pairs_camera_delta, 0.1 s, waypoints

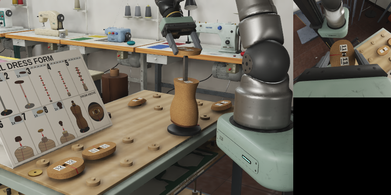R 133 -157 1282, 30 85 -43, -91 13 -39, 77. Base. Camera 492, -1 -96 -27

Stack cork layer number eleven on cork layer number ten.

position x=-1 y=+22 z=+9 rotation rx=-0.5 ry=+0.4 rz=+0.3 grip=-7 | base forward=+0 left=+0 turn_left=+0.0
